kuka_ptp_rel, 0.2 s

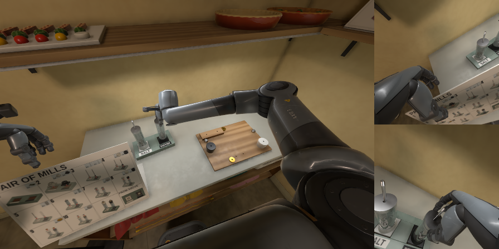R joints 76 48 -87 103 46 -56 90, 631 -11 198, -2 17 -98, 100 2 -2, 27, tips 16 16 123, 26 74 125, 6 45 63, -14 43 56. L joints 57 115 -55 114 -79 72 -145, 434 356 337, -34 -9 -94, -90 -26 35, 59, tips 17 -9 124, 27 -85 125, 6 -85 125, -16 -85 121. Torso joints 775. Base. Head -16 47. Camera 127 -22 679, 66 -19 -73, -28 -96 0

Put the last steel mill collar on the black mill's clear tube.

R: PTP_REL {A1 -0.03, A2 -0.09, A3 -0.02, A4 -0.19, A5 0.04, A6 0.09, A7 -0.09}
R: GRIP(11.8)
L: PTP_REL {A1 -0.01, A2 -0.17, A3 0.01, A4 -0.13, A5 -0.07, A6 0.06, A7 0.00}
L: GRIP(59.8)
